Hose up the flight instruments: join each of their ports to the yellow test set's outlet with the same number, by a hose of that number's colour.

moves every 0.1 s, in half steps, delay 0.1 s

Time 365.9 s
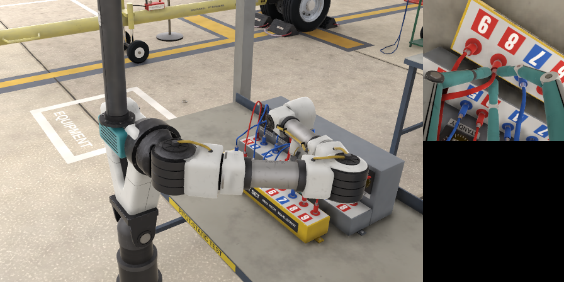C530 R579723561517599501446508583008t500490700i510506700m492505700e575648469

Rt500500499m506497500
Rt500508497i490494496m510495496
R498500499t500519492i475485489m523486487
Rt500525489i468482484m530483482
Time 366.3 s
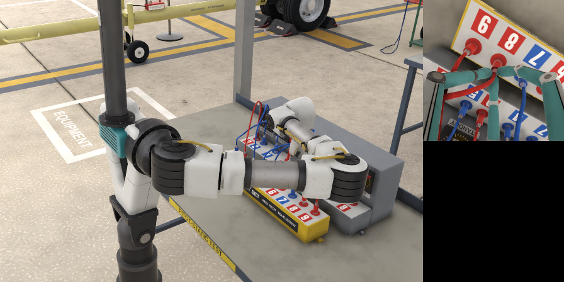C530 R579722561517599501446508583005t500491699i510506700m495503701e575648469

Rt500524490m529483483
hold
hold
Rt500524490i469480483m530482482
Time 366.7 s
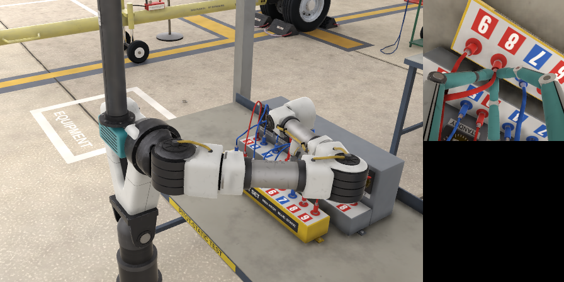C530 R579723561517599501445508583001t500494698i507507699m496503700e575648469

Rt500527488i466477480m534480479
Rt500530486i462475477m537478476
Rt500531485i460474476m539477474
R497502501
R496508500
R496520500
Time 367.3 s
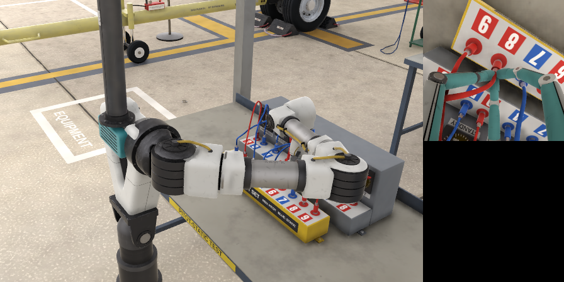C530 R579722561517599501446508583000t500497697i503508699m497503700e575648469

R494532499i472475479e499510502
R494544499t500525489i475476481m539482476
R491550500t500524489i479477483m538483477
R488546501t500524489i480477483m539484477
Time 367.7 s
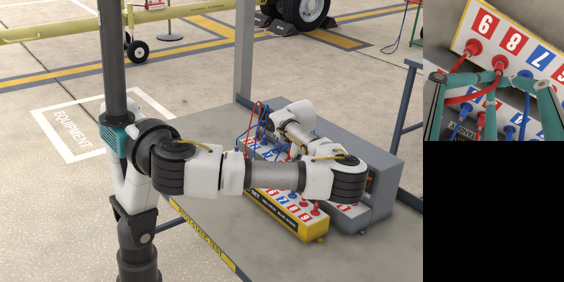C530 R580726560518598501446509584005t500501695i486504692m494490697e575649468

R482544505t500520492i489482490
R479534505m531497484
R479516503t500518493
R478498500t500516493i493484492m527499486
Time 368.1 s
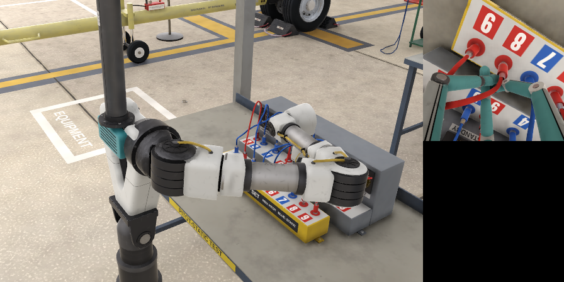C530 R581728560519598502446508584021t500509691i477499687m507482690e575650469

R477486497t500515494i493484493m527499487
Rt500516493
Rt500517492m528498486
Rt500518491i492484491m528498485
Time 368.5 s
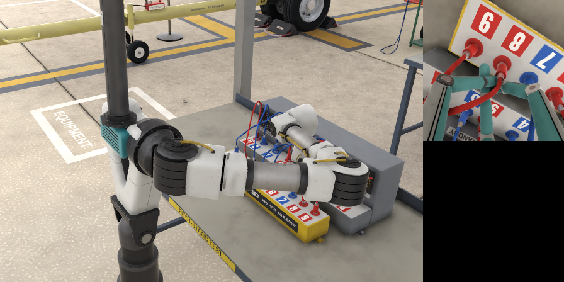C530 R581728561517598501446509584025t500510692i475497687m508481691e575650469

Rm529498485
Rt500517492i492485492m526495486
Rt500507497i503492499m515502493
Rt500485504i524504509m491515504
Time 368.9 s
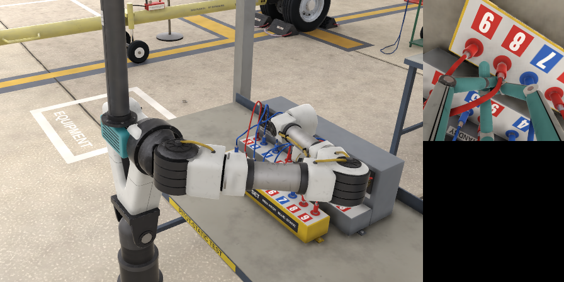C530 R581728561518598501446508584032t500514692i472496686m512478689e575650469

Rt500469508i540513514m473526510
Rt500466508i541513513m472526510
Rt500466507i533509510m481521507
Rt500468506m494513502
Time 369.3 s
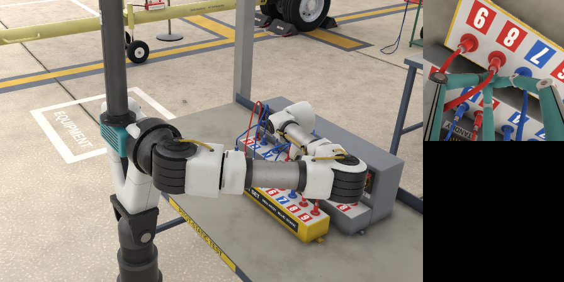C530 R580727564518598503445508583003t500498695i502509696m486501698e575649470

Rt500469506i506500501m500506500
Rt500472506
Rt500488502
Rt500499501i501500500
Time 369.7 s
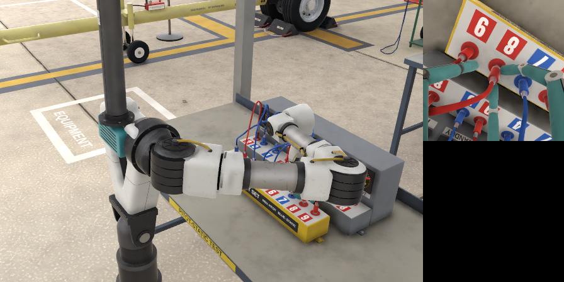C530 R579728560517599501446508583033t500467701i515509699m484509699e575650468

Rt500504500
R496494504t500508500
R496486503t500509499
R497476501t500509499
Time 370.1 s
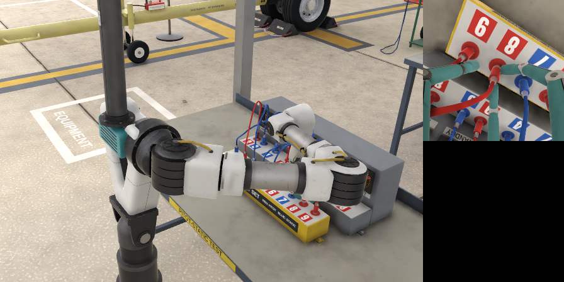C530 R579728560517599501446509583031t500471701i516509699m484509699e575650469

R497470501t500508498
R497470501t500507499
R497478501t500505499
hold
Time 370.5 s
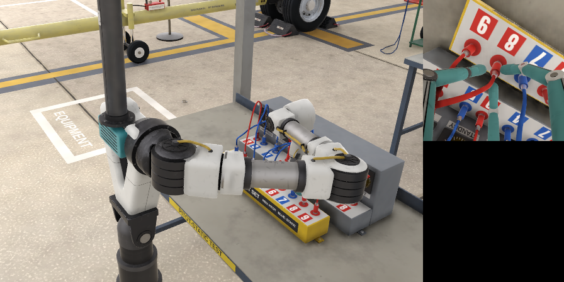C530 R579723561517599501446508583023t500482700i516509699m484509699e575648469

hold
hold
Rt500503500i498499500m501499500
R497498501t500505500i496498500m503498500
R497500501
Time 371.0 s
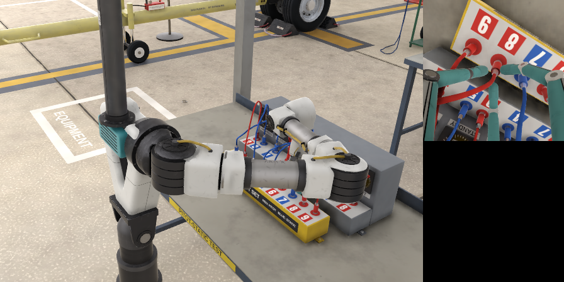C530 R579723561517599501446508583020t500485699i515509699m485509699e575647469

Rt500504500i496498500m503498500
Rt500504500i496498500m503498500
Rt500504500i496498500m503498500
Rt500504500i496497500m503498500
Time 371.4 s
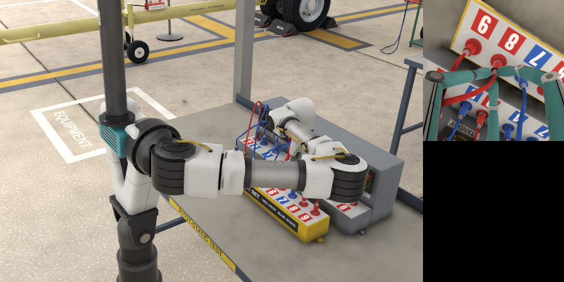C530 R579723561517599501446508583010t500490699i510507699m489506699e575647469

Rt500499500i501500500m503498500
Rt500499500m503498501
Rm503498501
Rm504498500
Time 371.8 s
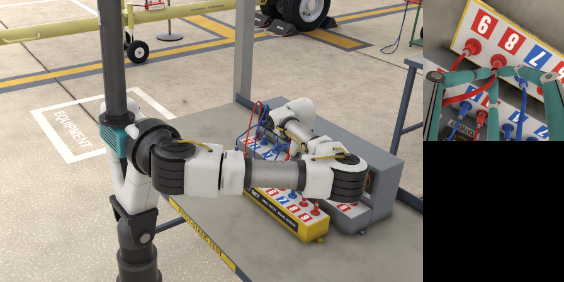C530 R579723561517599501445508583008t500490700i511507700m492504700e575647469

Rm505497500
Rt500502499i498499499m503499499
Rt500511496i486492495m514492494
Rt500516494i480488492m520489490
Rt500518493i476486490m523487488
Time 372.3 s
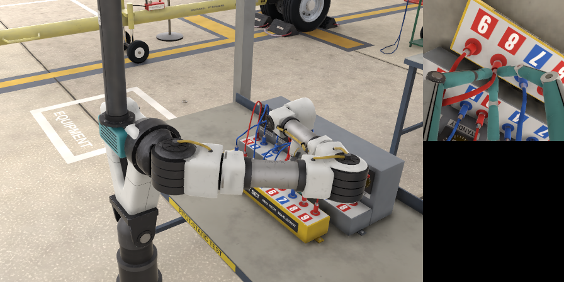C530 R579723561517599501446508583004t500492699i510506699m495503700e575648469

Rt500520491i473484487m527485485
Rt500522490i471483485m529484483
Rm528484484
Rt500521491
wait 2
R498498499499500497500
R498502499
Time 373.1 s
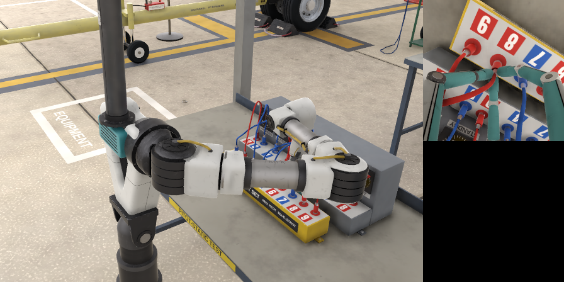C530 R579723561516599501445508583003t500494698i511507699m496503699e575648469

R497508501
R497520501t500522490i469481484m530483482
R498534499t500525488i465479481m534481479
R498548499t500528487i462478479m537479477
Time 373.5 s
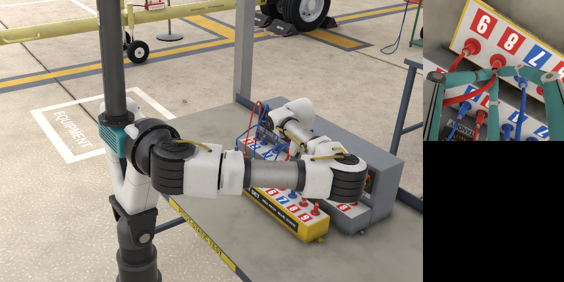C530 R579724561517598502445508583003t500493698i511506698m496502699e575648469

R499556497t500530486i460477478m538478475
R499558497
R499542497
R496522494
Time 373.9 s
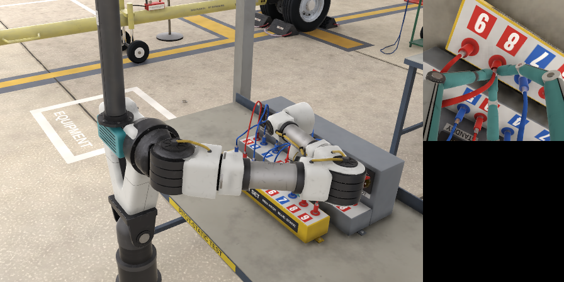C530 R579727562518598502446508583002t500493698i512505698m497500697e575650469

R496508494
R496506494
hold
R494506495
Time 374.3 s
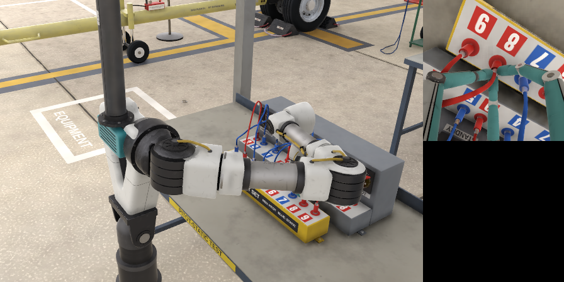C530 R579727561517599501445508583002t500494698i512506698m497501698e575650469

hold
hold
R496502496t500525488i463480481m531482481
R496498498t500504497i484492493m509495494e501490498
R494492499t500479501i510507500m481511501e501488498
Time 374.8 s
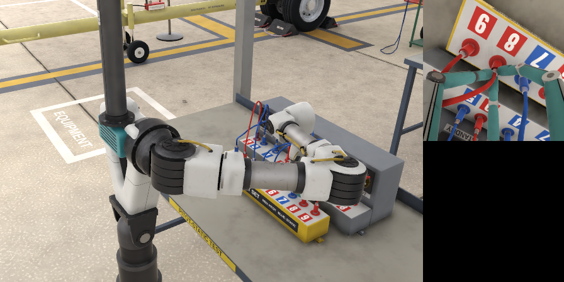C530 R579727561517598501446508583002t500494698i512506698m497501698e575650469

R489482499t500470502i519512501m472517502
R471470499500500500500t500468502i524514502m469519502
R452464498t500482501i514508501m484510501
R423464493498500504500i504502500m496502500
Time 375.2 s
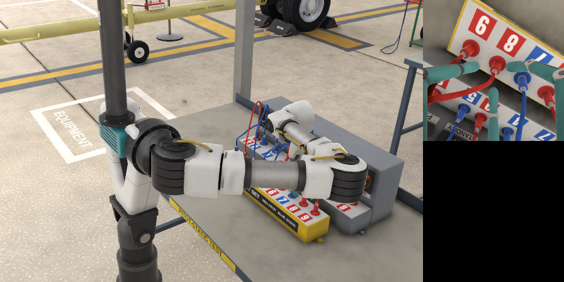C530 R578725561517598501446509583054t500465699i528517699m472516699e575648469

R402466482498500504500t500502500i499499500
R399462457500500504500t500505500m502499500
R408458430500500504500t500505500
R428458415
